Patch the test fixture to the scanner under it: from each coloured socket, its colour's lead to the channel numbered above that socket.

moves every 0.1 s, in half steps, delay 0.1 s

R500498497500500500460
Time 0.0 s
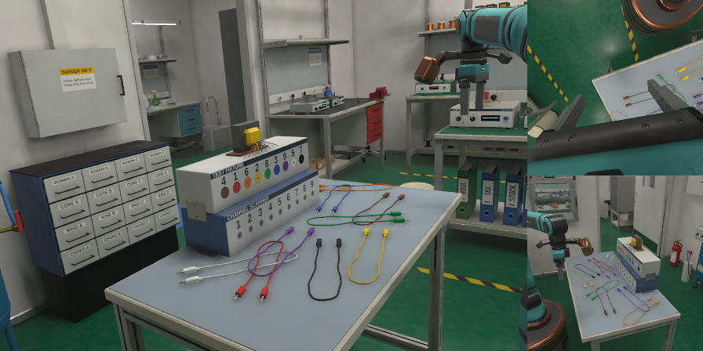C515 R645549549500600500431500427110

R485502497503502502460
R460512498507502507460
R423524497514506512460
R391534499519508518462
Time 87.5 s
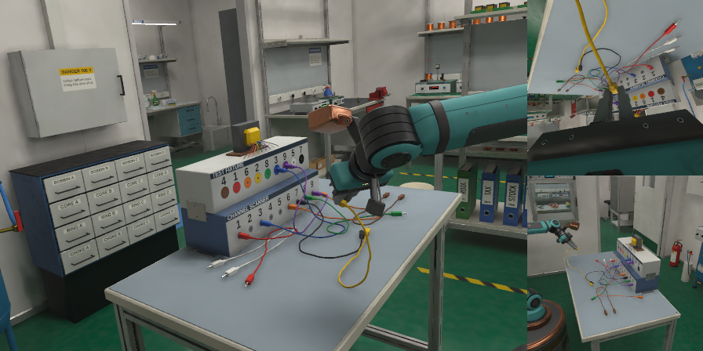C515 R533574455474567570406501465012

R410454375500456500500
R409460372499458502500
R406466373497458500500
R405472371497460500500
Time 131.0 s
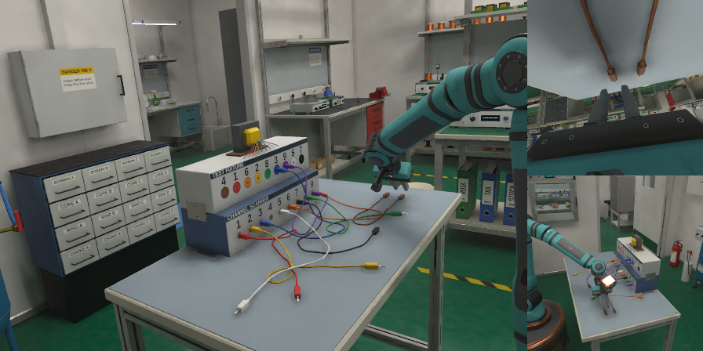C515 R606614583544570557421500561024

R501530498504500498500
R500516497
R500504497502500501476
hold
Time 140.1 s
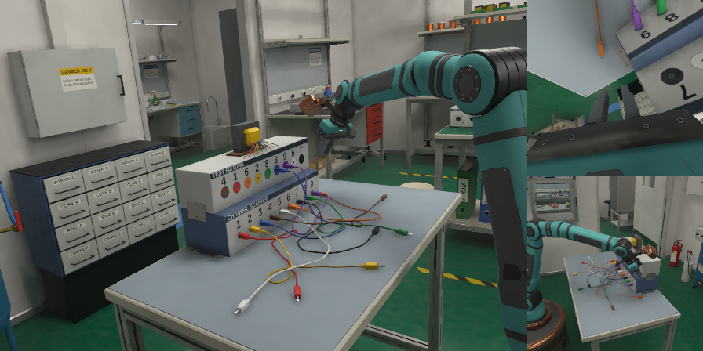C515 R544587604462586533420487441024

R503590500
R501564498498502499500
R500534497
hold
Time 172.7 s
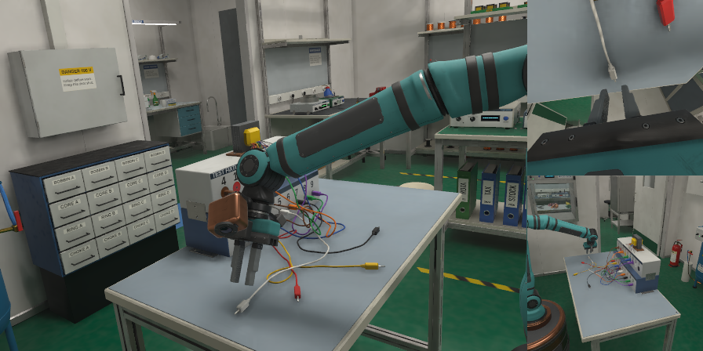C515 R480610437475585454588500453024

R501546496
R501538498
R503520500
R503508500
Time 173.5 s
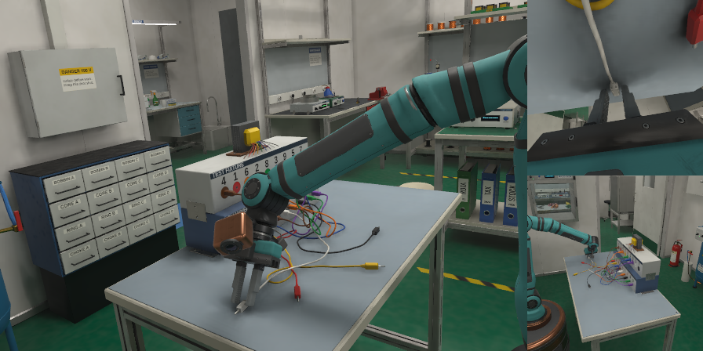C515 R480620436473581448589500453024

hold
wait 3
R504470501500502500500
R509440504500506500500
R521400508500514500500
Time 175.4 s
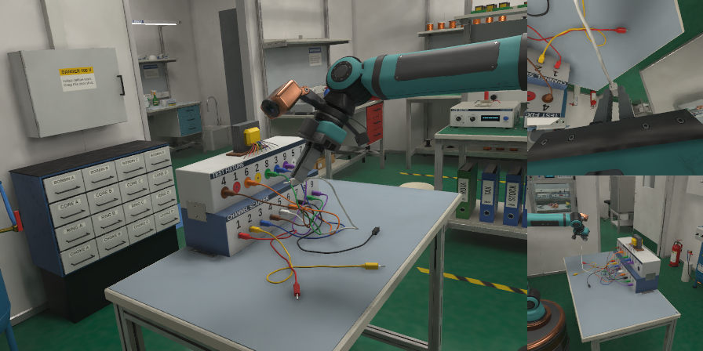C515 R515562464443580482529499404012

R593472632501556498500
R588484638503554500500
R583492642504552498500
R574502645502550497500
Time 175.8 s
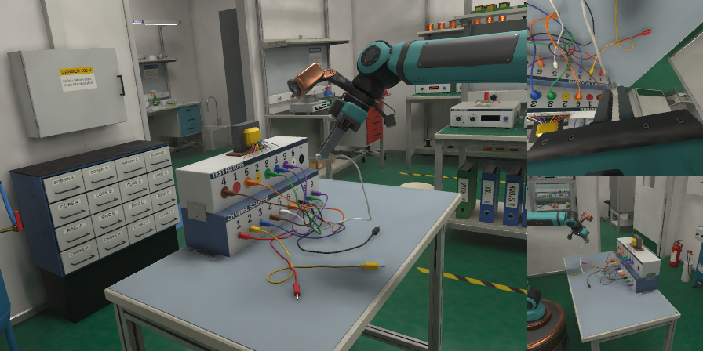C515 R531557487441580502496499400012

R566510649501548498500
R552518655501544498500
R540526658503540500500
R523534658501534498500
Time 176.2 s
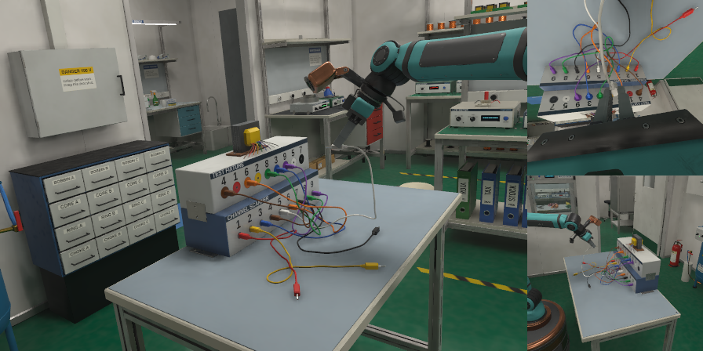C515 R542557510443581517470499405012

R508540655503530500500
R489548651501526498500
R472554647503522500500
R452560637503516500500
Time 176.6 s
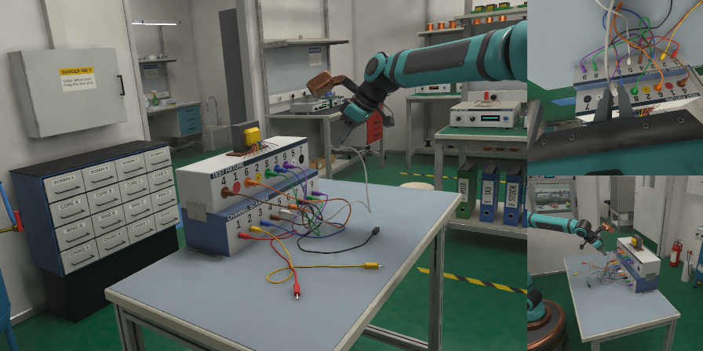C515 R546564540449581529449499414012

R437562627503512500500
R425562609
R421556591
R431546566502502501500
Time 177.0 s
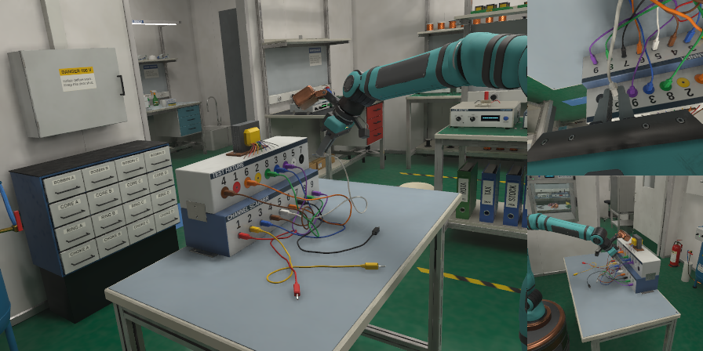C515 R536575564452581534442500419012

R447534544
R469518520
hold
R497500500
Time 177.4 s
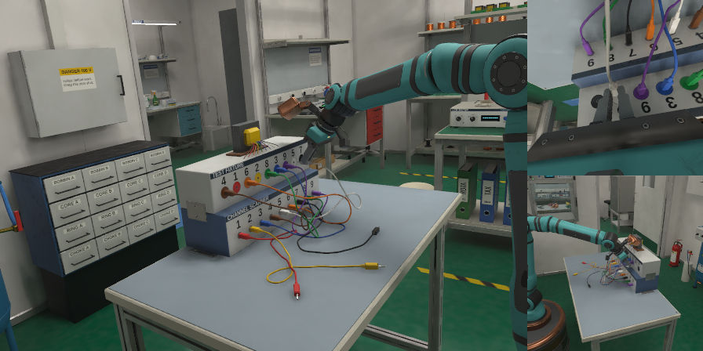C515 R526582573452581535441500419012

hold
hold
hold
hold
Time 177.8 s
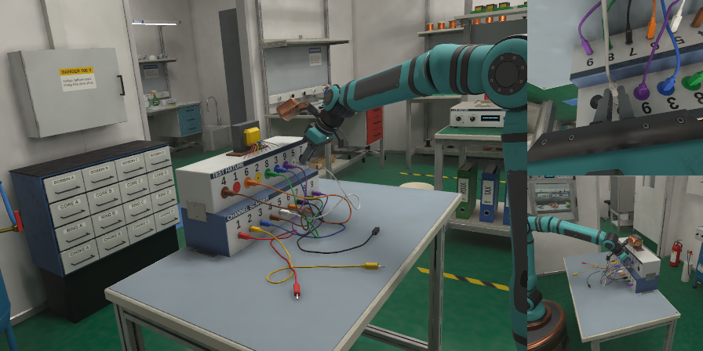C515 R525582574452581535441500419012

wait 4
R498496496
hold
hold
hold
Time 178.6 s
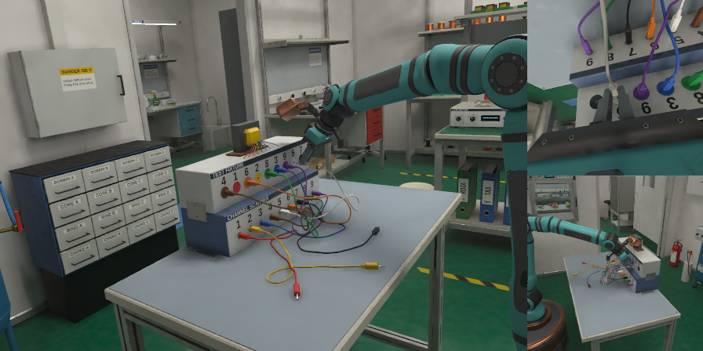C515 R525582574452581535441500419012

R496496499
R490496503500500497500
R484498508
R483498510
R480496511
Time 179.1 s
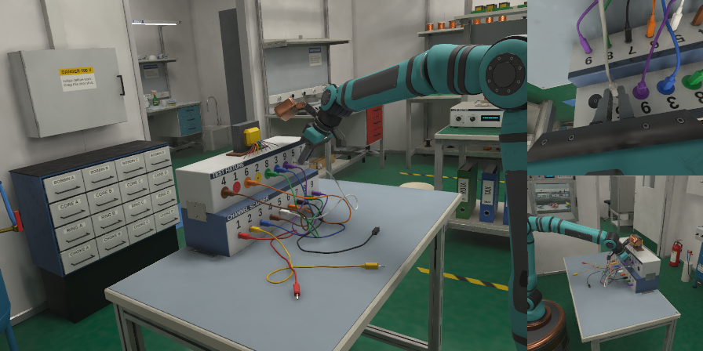C515 R524582574453581535441500419012

R480498511
R480498511
R483498510
R484498508
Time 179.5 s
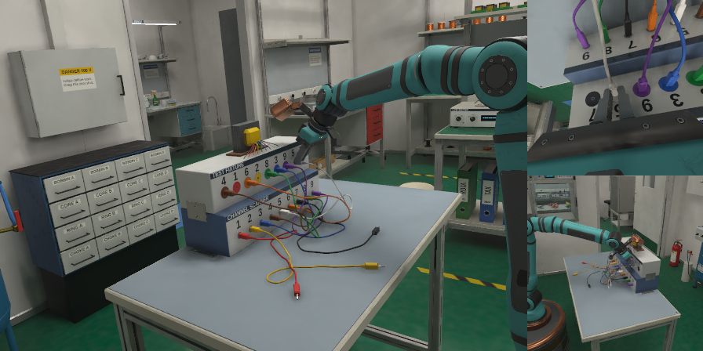C515 R521582576454582534441500419012

hold
hold
hold
hold
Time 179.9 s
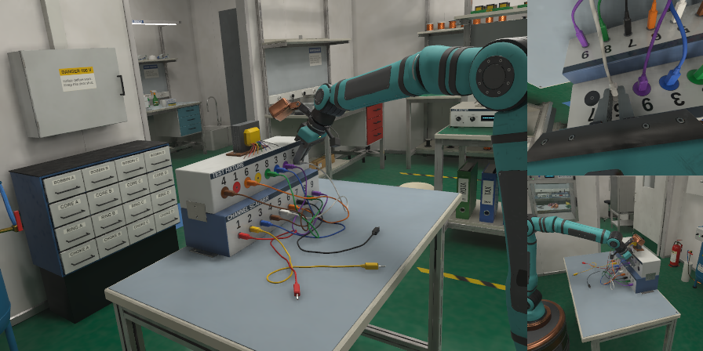C515 R520582577454582534441500419012

hold
R489498505
hold
hold
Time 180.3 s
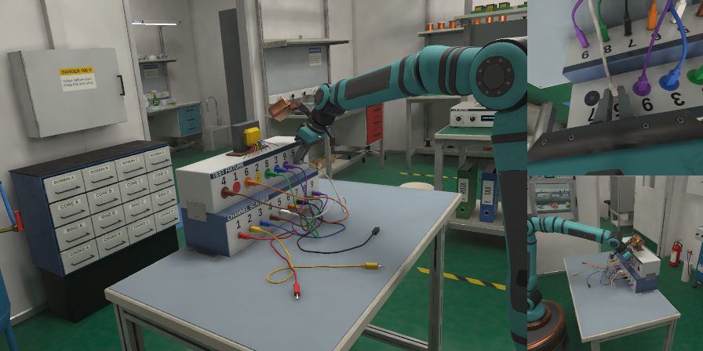C515 R520582577454582534441500419012

hold
hold
hold
hold
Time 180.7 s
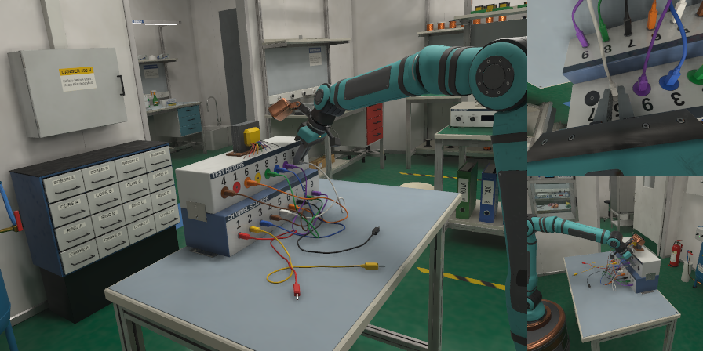C515 R520582577455582534441500419012

R496498499
R501498496504498505512
hold
R502498494
hold
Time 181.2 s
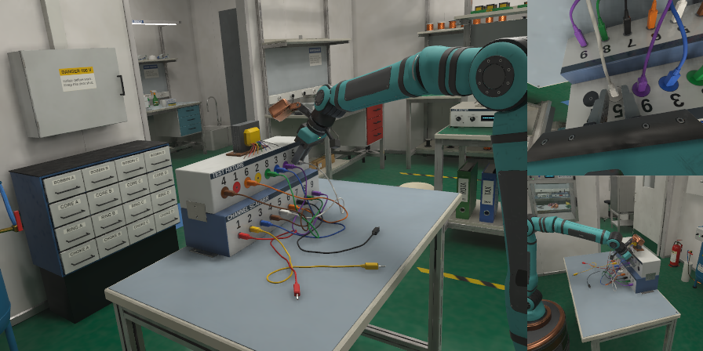C515 R520582577453581534442500419024

R506490495
R510472490500502500500
R521452481500506500500
R545446451498522499500
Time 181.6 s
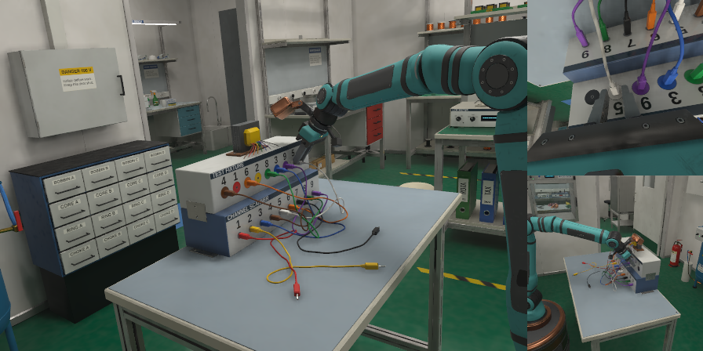C515 R521580576453581535441500419024

R568458421498542496500
R581488396496562495500
R584518388495574494500
R582538387493580495500
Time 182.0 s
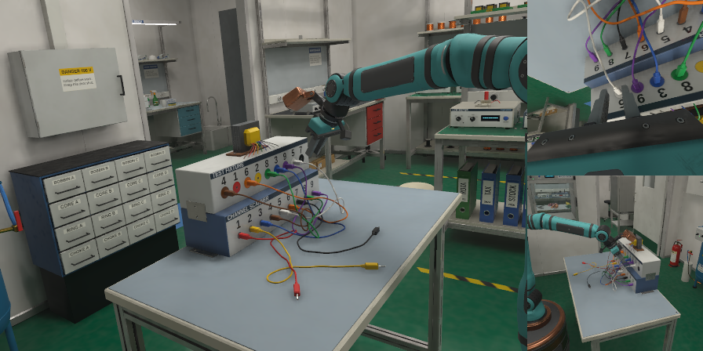C515 R533574562465583544422500438024

R582544387493582495500
R582546384492582497500
R584552381492584497500
R586562382491586499500
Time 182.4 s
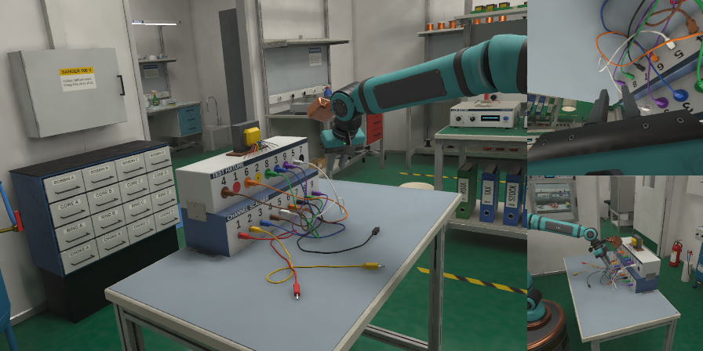C515 R548582542491585551401499483024

R585574384491584499500
R576584397491574499500
R563590410493562500500
R545582436494546498500
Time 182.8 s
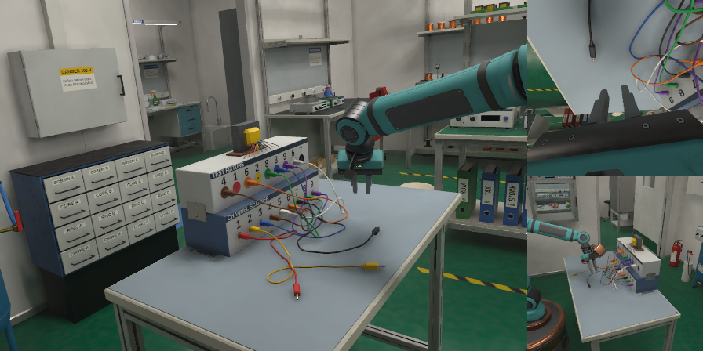C515 R562596523514588546405499532024

R528570461496528499500
R514546480497514498500
R506524492
hold
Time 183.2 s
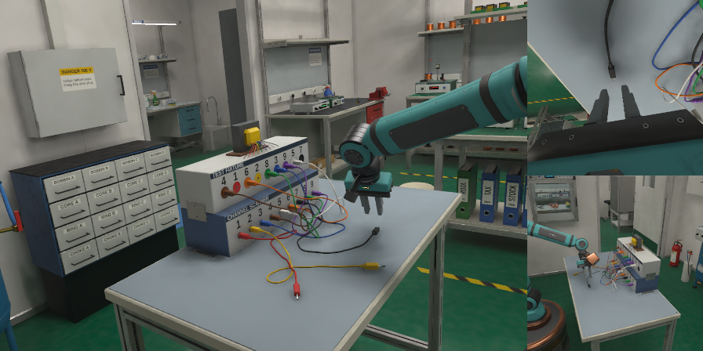C515 R567607516522588541412500548024

hold
hold
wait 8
R507514505511506495500
R510530510521510491500
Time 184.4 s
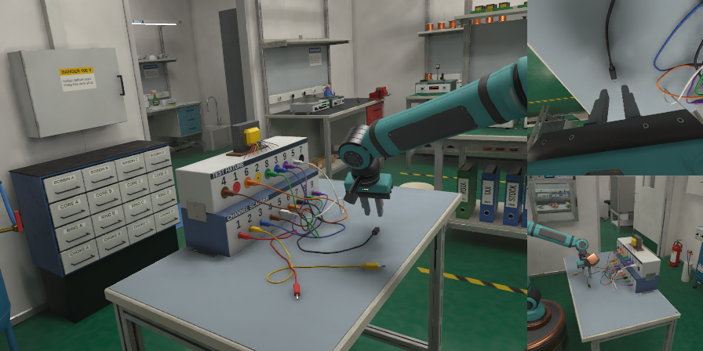C515 R567608516523588541412501548024

R507548510521510491500
R505552506516508492500
R503548502
R503538500
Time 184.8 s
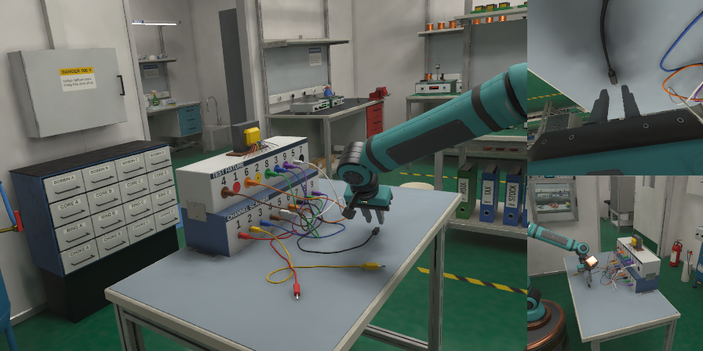C515 R568615517530582549415500553024

R503520500
hold
R501500498
R501500498500500500476
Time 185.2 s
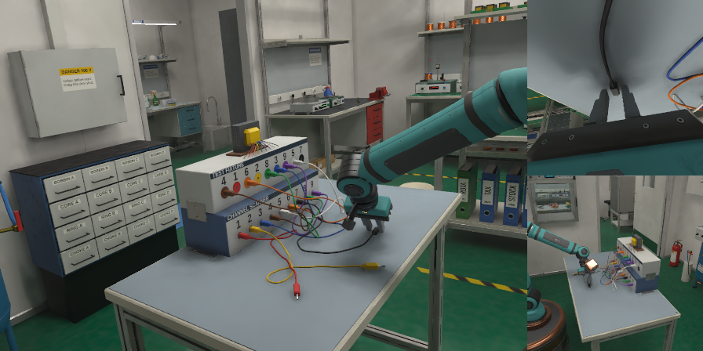C515 R568620518531581550415500553024

hold
hold
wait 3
R512482514500496500500
R527466531500492500500
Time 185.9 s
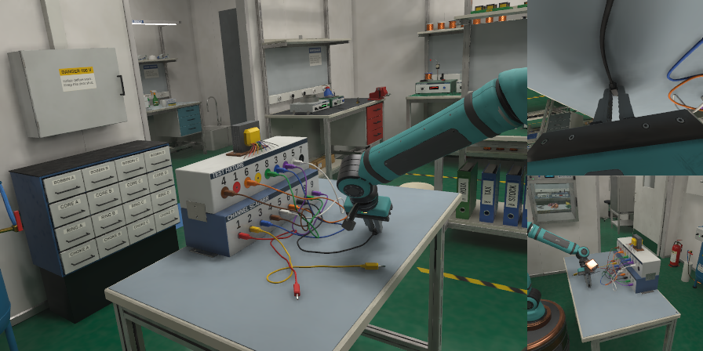C515 R568620518531581549415500553012

R551454560502484501500
R570452584502476501500
R583454600502470501500
R587454608503464500500
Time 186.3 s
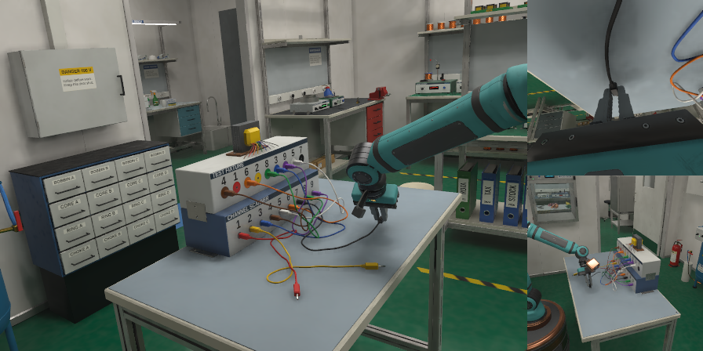C515 R575614527526582552411500546012

R585450612503460500500
R581444611503456500500
R567438606503452500500
R552434600503450500500
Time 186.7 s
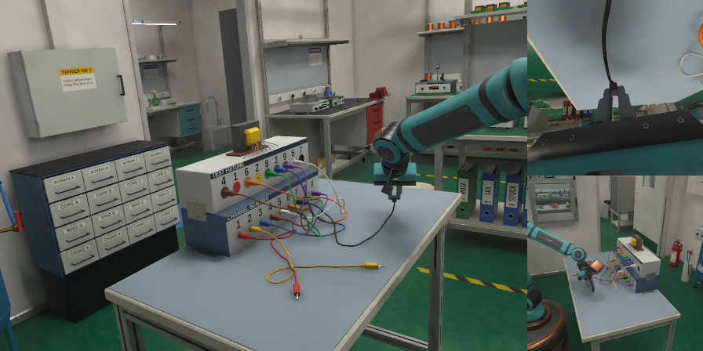C515 R590606546513582556403499523012

R526428592503446500500
R503424586503442500500
R469418579502436501500
R435412571502428501500
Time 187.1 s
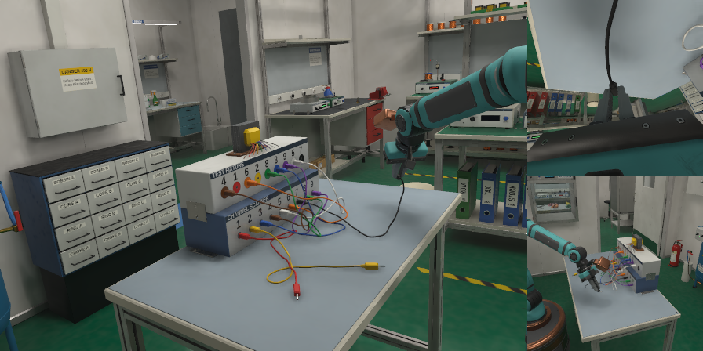C515 R596594564494582558400500491012

R401414560502426501500
R378424548502428501500
R362444532502436501500
R353464521499444502500
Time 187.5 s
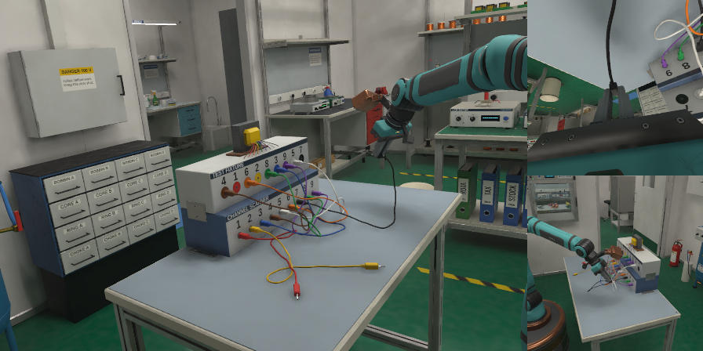C515 R581580575471581550414500450012

R347486512499452502500
R347504509499460502500
R354518509499470502500
R369526512500480500500
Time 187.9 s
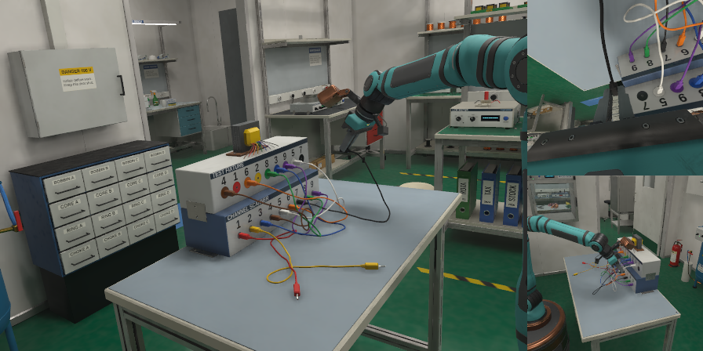C515 R555576579457581539433500426012

R396530515500486500500
R424526515
R456516510
R478508504
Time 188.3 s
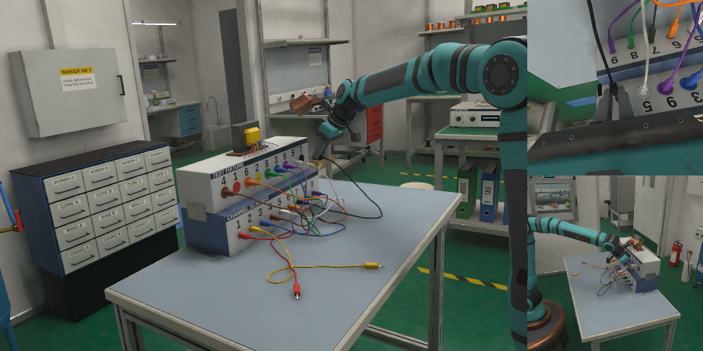C515 R535581583453582534441500419012

hold
hold
hold
hold
hold
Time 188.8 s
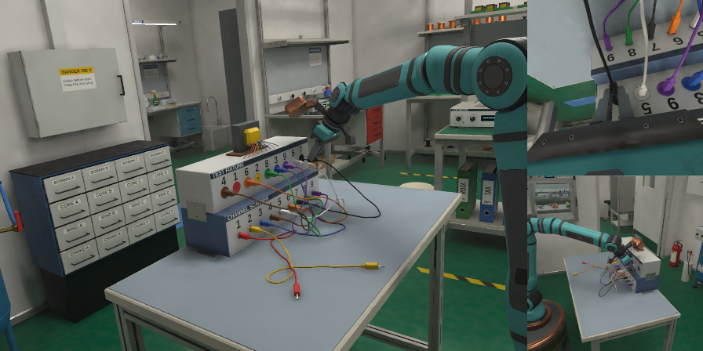C515 R532582583453581534441500419012

R500496497
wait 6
R501496496
hold
hold
hold
R492496501502500501500
R485496507
R481496509
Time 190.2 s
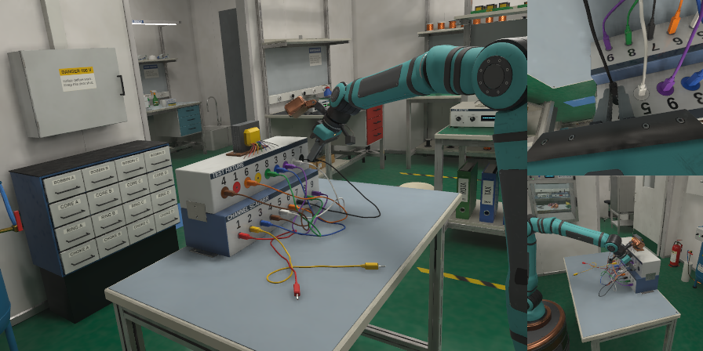C515 R532582583453581534441500419012

R480498511
R481498509
R480498511
R480498511502500501500
